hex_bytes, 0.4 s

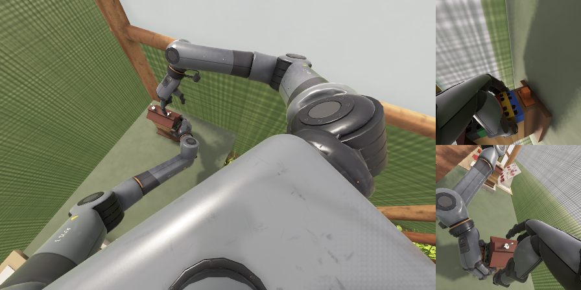R -197 512 427, 0 100 1, -82 0 -57, 52, tips 17 0 124, 28 93 125, 6 44 75, -13 40 67. L -221 666 410, -80 47 38, -43 0 -90, 51, tips 10 -11 123, 26 -77 125, 6 -80 124, -15 -78 121. Base. Camera 728, 0 91 42, 100 0 0

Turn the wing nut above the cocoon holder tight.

7F480280A800800800753800800800800800800800800800800800800800800800800800800A0D800800800800800800800800800800800800800800800
